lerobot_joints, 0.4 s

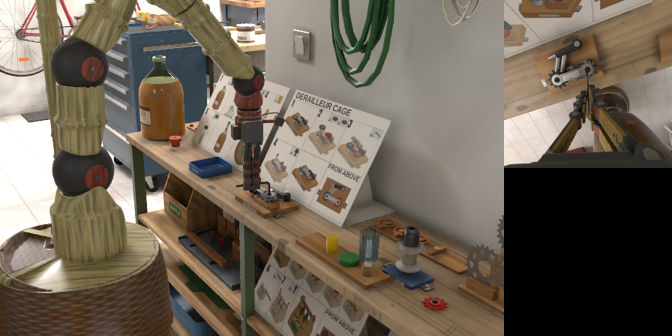R joints -30 4 24 110 -1 42 -153, 441 235 90, 1 -1 -100, 7 -100 1, 3. Torso joints 63. Base. Camera 155 -1301 708, 17 92 -35, 98 -19 -1
{"j1.pos": -30.2, "j2.pos": 4.1, "j3.pos": 23.6, "j4.pos": 109.6, "j5.pos": -1.2, "j6.pos": 42.2, "j7.pos": -153.0, "grip.pos": 2, "t1.pos": 62.9, "forward.pos": 0.0, "left.pos": 0.0, "turn_left.pos": 0.0}

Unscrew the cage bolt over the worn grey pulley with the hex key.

{"j1.pos": -30.7, "j2.pos": 4.4, "j3.pos": 23.5, "j4.pos": 109.2, "j5.pos": -1.4, "j6.pos": 42.6, "j7.pos": -148.3, "grip.pos": 0, "t1.pos": 63.0, "forward.pos": 0.0, "left.pos": -0.2, "turn_left.pos": 0.0}
